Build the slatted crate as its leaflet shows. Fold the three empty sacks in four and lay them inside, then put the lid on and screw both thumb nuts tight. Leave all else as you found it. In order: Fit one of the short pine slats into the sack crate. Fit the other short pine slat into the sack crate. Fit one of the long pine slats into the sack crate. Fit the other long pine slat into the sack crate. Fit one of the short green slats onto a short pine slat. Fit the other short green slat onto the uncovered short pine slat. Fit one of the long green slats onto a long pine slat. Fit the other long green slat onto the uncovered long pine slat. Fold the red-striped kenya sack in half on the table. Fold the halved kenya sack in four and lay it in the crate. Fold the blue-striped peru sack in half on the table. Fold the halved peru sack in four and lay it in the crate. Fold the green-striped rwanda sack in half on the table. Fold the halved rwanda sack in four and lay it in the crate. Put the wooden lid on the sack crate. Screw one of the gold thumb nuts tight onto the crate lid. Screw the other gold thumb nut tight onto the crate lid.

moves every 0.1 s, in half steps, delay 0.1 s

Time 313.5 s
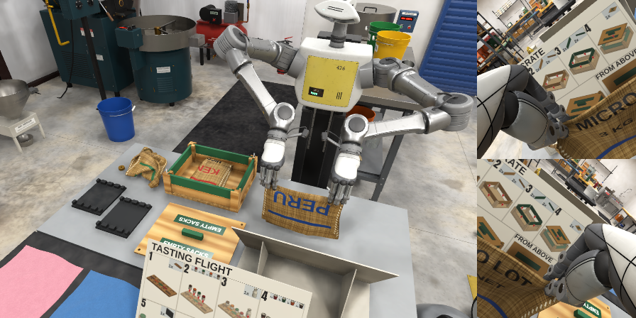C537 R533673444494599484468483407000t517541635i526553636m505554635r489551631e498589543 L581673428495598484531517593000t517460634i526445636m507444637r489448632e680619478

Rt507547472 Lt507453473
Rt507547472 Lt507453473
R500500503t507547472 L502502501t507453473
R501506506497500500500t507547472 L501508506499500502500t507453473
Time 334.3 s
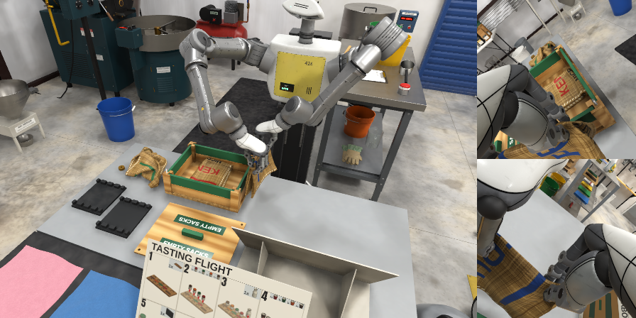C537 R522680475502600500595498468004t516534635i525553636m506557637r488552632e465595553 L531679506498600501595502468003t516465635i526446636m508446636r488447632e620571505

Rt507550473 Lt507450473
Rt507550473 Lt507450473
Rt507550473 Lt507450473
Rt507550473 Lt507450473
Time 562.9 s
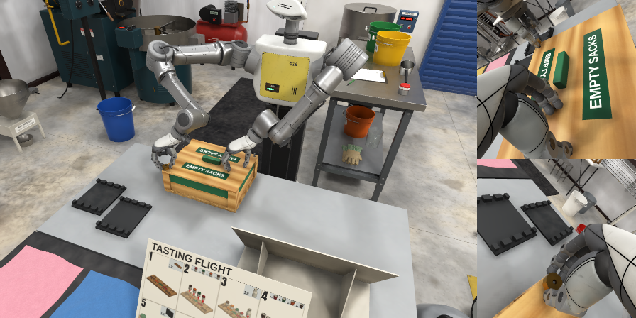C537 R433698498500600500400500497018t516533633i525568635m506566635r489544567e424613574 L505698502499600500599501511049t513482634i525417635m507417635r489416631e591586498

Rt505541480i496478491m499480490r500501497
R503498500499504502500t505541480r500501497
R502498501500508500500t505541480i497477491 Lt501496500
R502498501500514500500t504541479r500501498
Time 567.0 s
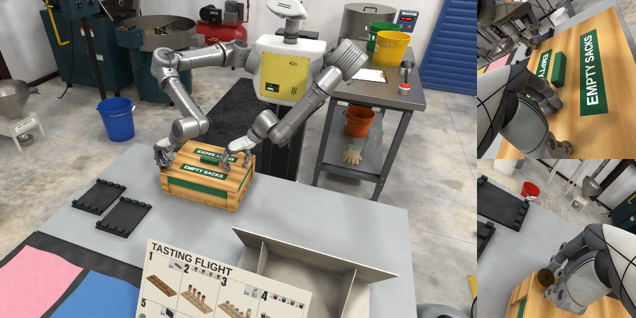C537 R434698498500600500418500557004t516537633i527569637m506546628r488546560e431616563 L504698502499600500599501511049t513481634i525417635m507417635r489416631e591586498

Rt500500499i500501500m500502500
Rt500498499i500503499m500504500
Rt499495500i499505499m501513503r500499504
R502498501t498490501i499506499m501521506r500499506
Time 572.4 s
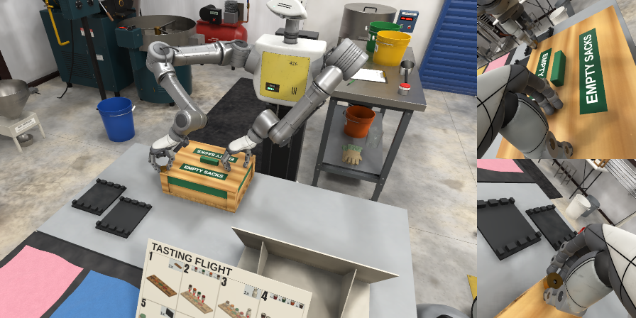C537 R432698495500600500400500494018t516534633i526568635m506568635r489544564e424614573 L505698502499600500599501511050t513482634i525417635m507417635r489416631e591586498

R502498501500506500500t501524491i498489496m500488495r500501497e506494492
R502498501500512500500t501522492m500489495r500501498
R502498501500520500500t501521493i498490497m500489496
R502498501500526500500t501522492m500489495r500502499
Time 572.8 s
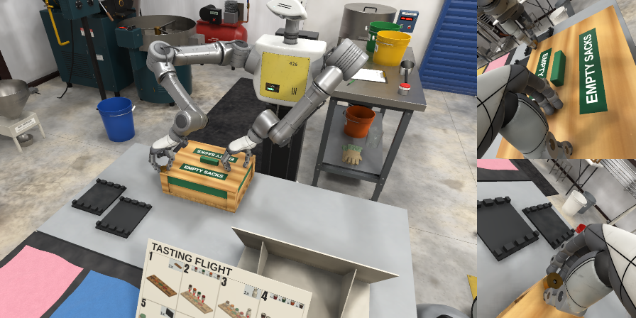C537 R432698495500600500400500500018t516534634i526567635m506568635r489545561e425613572 L505698502499600500599501511049t513482634i525417635m507417635r489416631e591586498

R502498501500530500500t501524491i497489496m500488495
R502498501500528500500t501525491i497488496m499487495
R502498501500524500500t501525491
R502498501500518500500t502526490 Lt501496500
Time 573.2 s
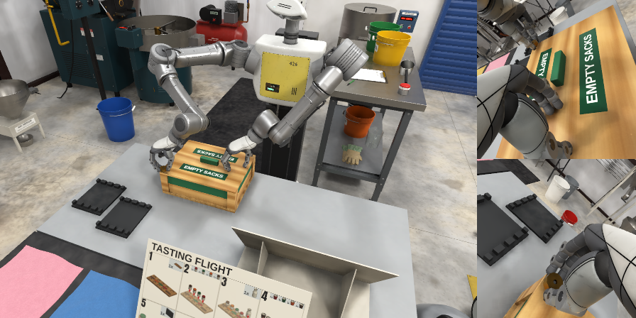C537 R432698495500600500402500517018t516533634i526568635m507568635r489547560e427614568 L505698502499600500599501511049t513482634i525417635m507417635r489416631e591586498

Rt501525491
Rt501525491m500488495
R502498501t501525491
Rt501524491m500489495
Rt502530488i497485495m499487494
R502498501500506500500t503537483i497481493m499483492
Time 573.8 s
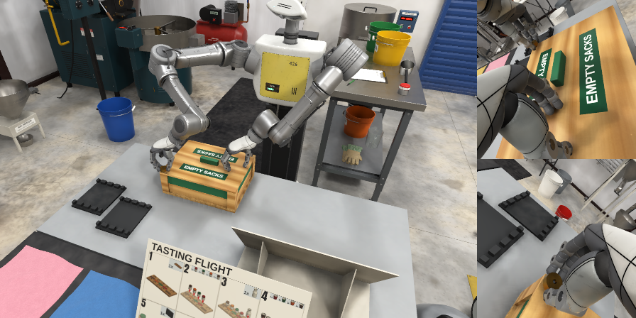C537 R432698495500600500403500525018t516533634i526568635m507567635r489547560e428615567 L505698502499600500599501511049t513482634i525417635m507417635r489416631e591586498

R502498501500512500500t504538482m499482491
R502498501500518500500t504540481i496479492m499481491
R501498498500522500500t504539482m498481491
R501498498500524500500t504538483i495480493m497482492
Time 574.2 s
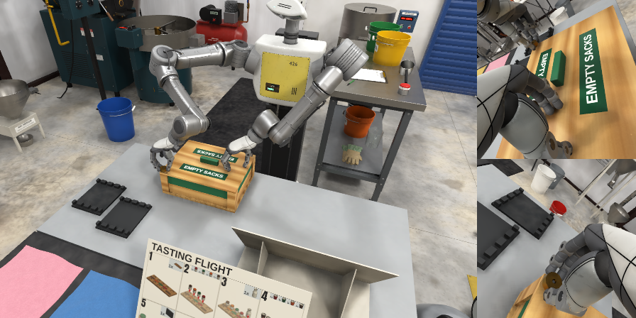C537 R432698495500600500406500533017t516533634i527567635m509567635r489547560e428615566 L505698502499600500599501511049t513482634i525417635m507417635r489416631e591586498

R503498500500526500500t503536484i496482493m497483492 Lt501496500
R501498498500526500500t503533486i496483494m498484493 Lt500497501
R501498498500526500500t503531487i496484494m499485493
R501498498500526500500t503530488i496486495m499486494e517506478
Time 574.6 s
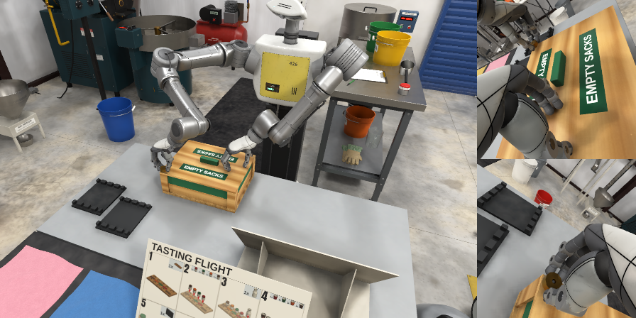C537 R432698495500600500412500548018t516533634i527567635m508568635r489547560e430617563 L505698502499600500599501511049t513482634i525417635m507417635r489416631e591586498

R502500501502524501500t503529489
R503498502500520500500t502528489i497488496
R505498504500514500500t502528490 Lt501497499
Rt502527490
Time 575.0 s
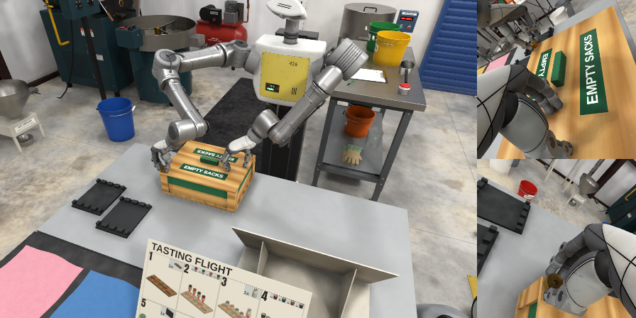C537 R432698495500600500421500561017t516533634i527565635m508569635r489547560e432617561 L505698502499600500599501511049t513482635i525417635m507417635r489416631e591586498

Rt503528490
Rt503528489
Rt503528489
Rt502520493i497492497m499489495
Rt500506499i499498499m500496499
Rt500499500i500501500m500499500
Rm500501500
Rt500500499
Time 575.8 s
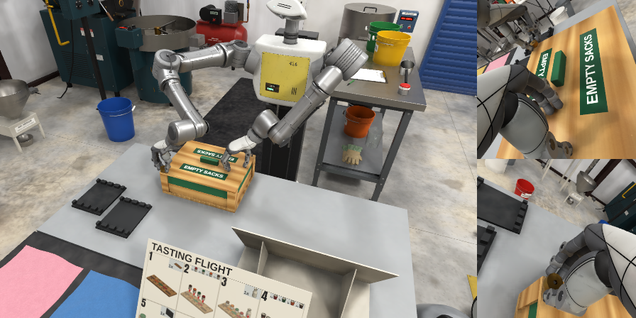C537 R432697495500600500422500562020t516532634i527567635m508570636r489547560e433617560 L505698502499600500599501511050t513482634i525417635m507417635r489416631e591586498

Rt500500499i500500499
Rt500497500i500503500m500503500
Rt499493500i499508500m499507499r500498504
Rt498491500i500512500m499509499r500499505
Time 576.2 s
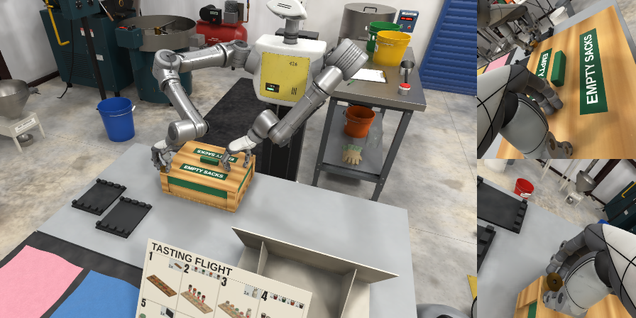C537 R432698495500600500422500562025t515530634i527570635m508573636r489547560e433617560 L505698502499600500599501511049t513482634i525417635m507417635r489416631e591586498

Rt498490500i499513500m499510500r500499506
Rt498490500i499511500m500510500r500499506
Rr500499505
Rm500503500r500498504
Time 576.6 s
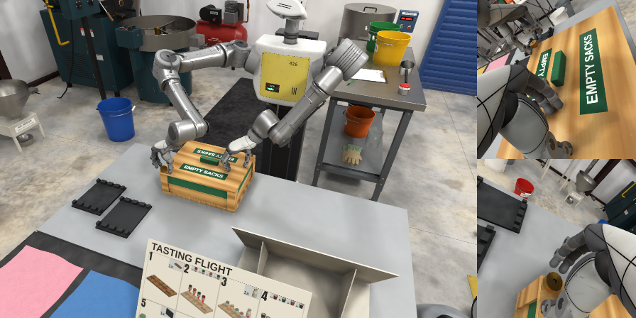C537 R432698495500600500422500562051t513518634i526585635m507585635r489545568e433617560 L505698502499600500599501511049t513482634i525417635m507417635r489416631e591586498

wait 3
Lt500497501
hold
hold
R502498501500496500500
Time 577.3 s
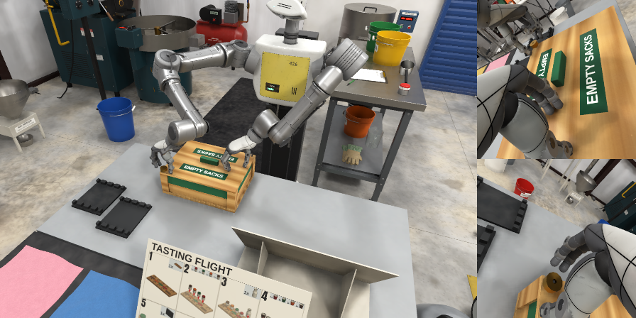C537 R432698495500600500422500562055t513515634i526586635m507587635r489543571e433617560 L505698502499600500599501511049t513482635i525417635m507417635r489416631e591586498

R502498501500488500500
R502498501500478500500
R502498501500470500500 Lt500497499
R503498500500466500500
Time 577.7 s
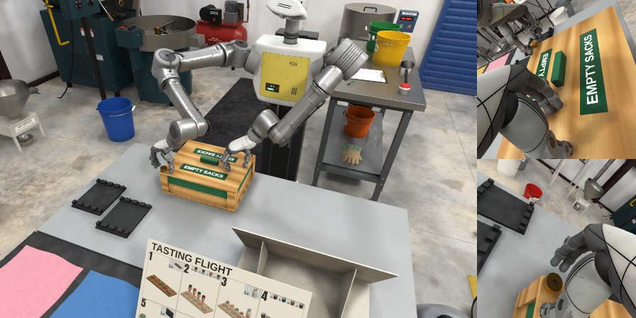C537 R432698495500600500415500553055t513515634i526586635m507587635r489543571e432617562 L505698502499600500599501511049t513482635i525417635m507417635r489416631e591586498

R502498501500464500500
R502500501500464500500e490492513
R500500503500464500500
R502498501497464500500 Lt500498500
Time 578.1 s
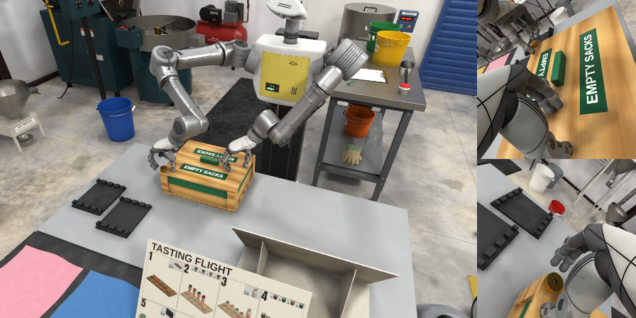C537 R432698495500600501404500529055t513515634i526586635m507587635r489543571e429615565 L505698502499600500599501511049t513482634i525417635m507417635r489416631e591586498

R503498502497466500500
R502498501500466500500
R502498501500468500500
R502498501500476500500
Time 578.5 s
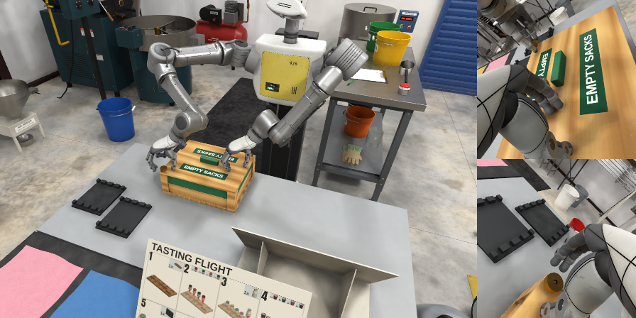C537 R432698495500600500400500504055t513515634i526586635m507587635r489543571e426614570 L505698502499600500599501511049t513482634i525417635m507417635r489416631e591586498

R502498501500486500500
R502498501500494500500
hold
hold
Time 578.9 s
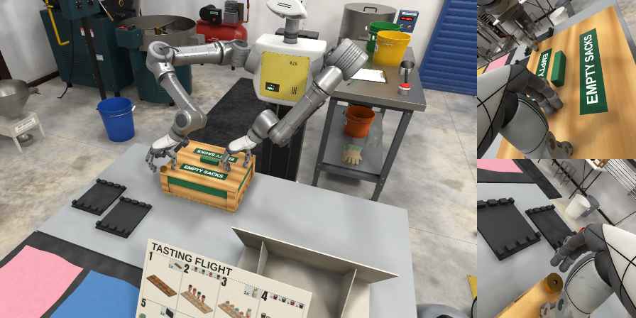C537 R432698495500600500400500494055t513515634i526586635m507587635r489543571e424614573 L505698502499600500599501511049t513482634i525417635m507417635r489416631e591586498

R502484501 L502492501500498503500
R503466502500498500500e503482500 L504478501500496503500
R506448502500494500500e500468510 L514458495499490502500t500499500
R512442504500488500500e499470512 L527448491500484500500t500501500
R516452505500478500500e494478518 L543454480500476500500t500502500
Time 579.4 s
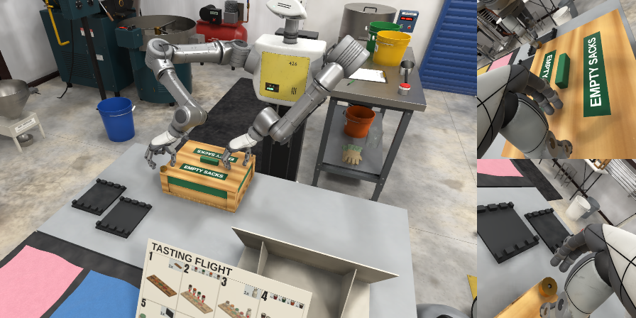C537 R432692495500600500400500492055t513515634i526586635m507587635r489543571e424610574 L505694501499600500599501514048t514480634i525417635m507417635r489416631e592582500

R521470506500468500500e492484519 L555470472500470500500
R522482504500464500500 L563480465500468500500e537470511
R522484504500464500500 L565482462500468500500e544476506
R522484504500464500500 L568484461498466499500e545480504
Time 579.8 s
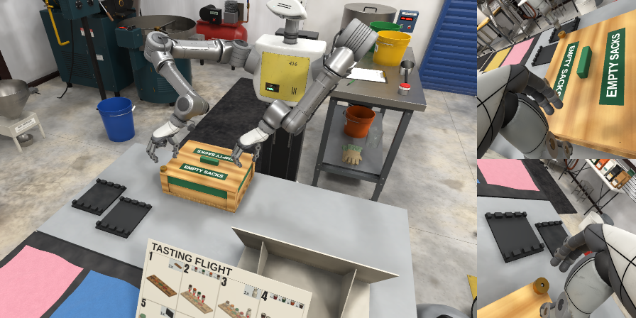C537 R435685496500600500403500475055t513515634i526586635m507587635r489543571e422605579 L514687497498600500595502531049t513482634i525417635m507417635r489416631e599572504

R524486506500462500500 L568484464498466499500e545484504
R522486507498462499500 L568484464498466499500e548488504
R522484507498464499500 L569486463500468500500e554494502
R522486504500464500500 L573492461500472500500e566508496
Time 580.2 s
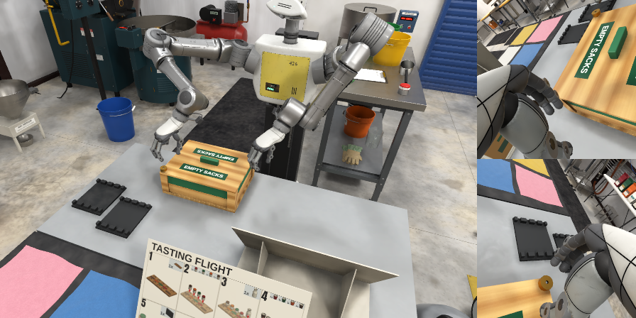C537 R440682497500600500415500447055t513515634i526586635m507587635r489543571e419603585 L529683487498600499583502556049t513482634i525417635m507417635r489416631e610567505

R523488503500462500500 L579498457498474499500e579520490
R524490501498462499500 L585506452498476499500e591534487
R524492501498464499500 L588510449500478500500e597544489
R524496501498464499500 L590512449500480500500e600548494
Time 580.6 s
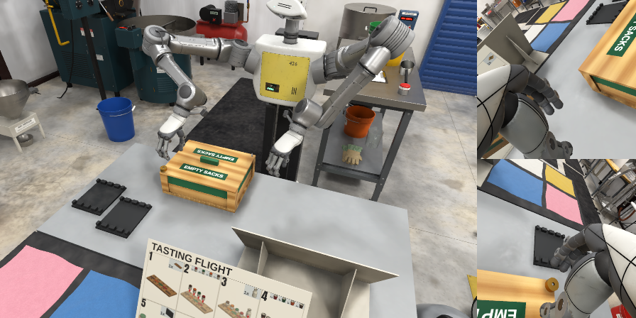C537 R444680497500600500433500426055t513515634i526586635m507587635r489543571e418602591 L545683478499600499570502571049t513482634i525417635m507417635r489416631e627571503

R526498500500464500500 L592510447498480499500e598550500
R526498500500464500500 L590510449498480499500e596554506
R523498500498464499500 L590510449500480500500e590556511
R523498500497462500500 L590510449500480500500e586556516
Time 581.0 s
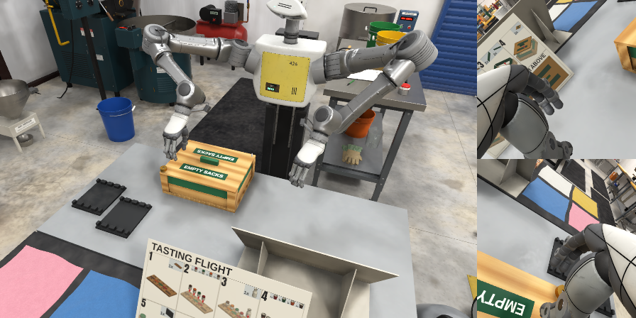C537 R449679497499600500455500411055t513515634i526586635m507587635r489543571e417602594 L564686467499600499559501581049t513482634i525417635m507417635r489416631e649581504

R523498500497462500500 L588510449497480500500e575556518
R523500500498464499500 L584510454497480500500e568554520
R521500499498468499500 L577510456498482499500e557550518
R516498499500476500500 L559506467500486500500e537534514
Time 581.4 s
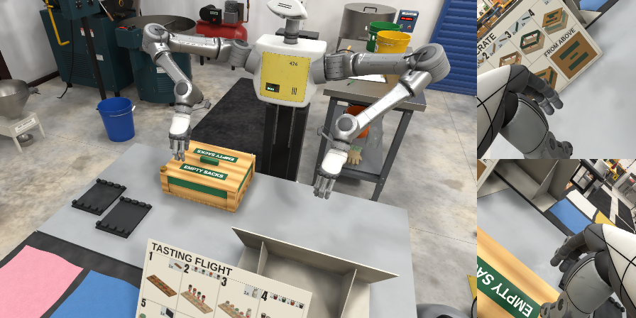C537 R454679496499600498480498402055t513515634i526586635m507587635r489543571e416602596 L583688456499600498546502589049t513482634i525417635m507417635r489416631e666592508

R510498500500484500500 L536504480500492500500e515514507
L516500492
hold
R500498503
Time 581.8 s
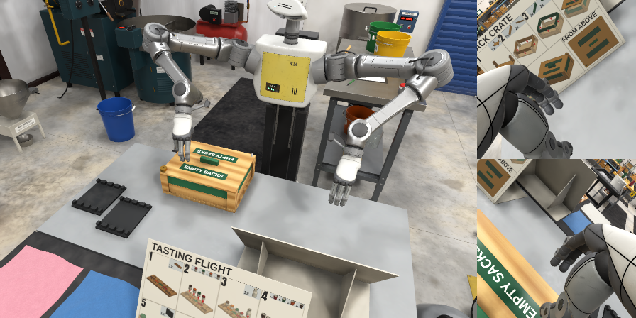C537 R456680496499600498493498400055t513515634i526586635m507587635r489543571e416602597 L592689450499600499540502591049t513482634i525417635m507417635r489416631e672596511

hold
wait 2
L499498502
L498498503
hold
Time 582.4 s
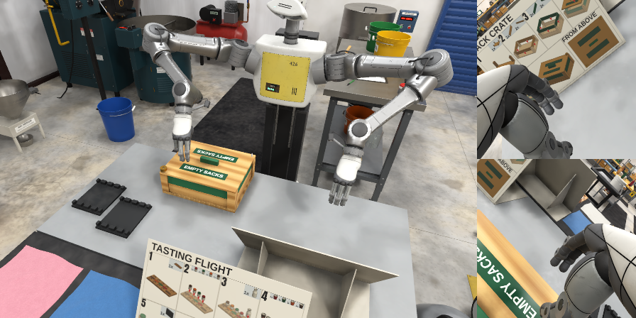C537 R456679496500600498493498400055t513515634i526586635m507587635r489543571e416602597 L591689450499600499540502591049t513482634i525417635m507417635r489416631e672596511

hold
hold
B500503499
B501510497
B502521494
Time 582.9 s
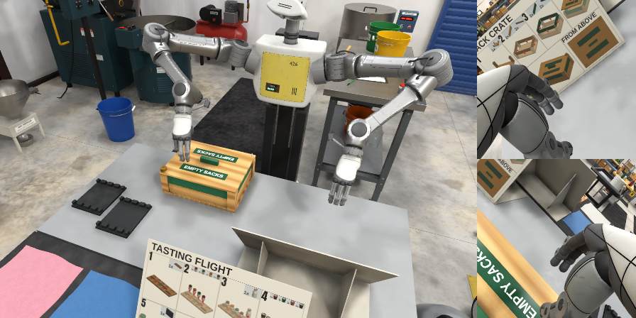C537 R456680496500600498493498400055t513515634i526586635m507587635r489543571e416602597 L591689450499600498541502591049t513482634i525417635m507417635r489416631e672596511

B503533491
B504543488
B506552486
B507559484
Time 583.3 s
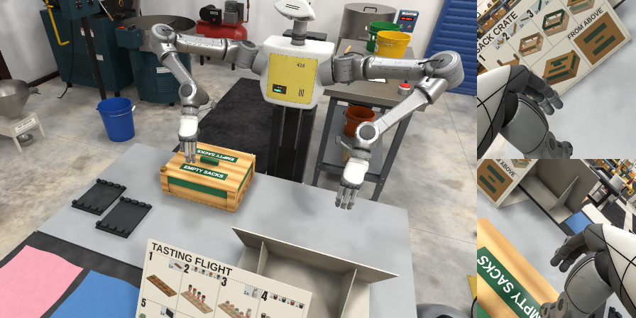C537 R464680493500600498491498400055t513515634i526586635m507587635r489543571e427602595 L598689445499600498543502590049t513482634i525417635m507417635r489416631e681596503

B507564483
B507566482
B507567481
L502498501 B507567481
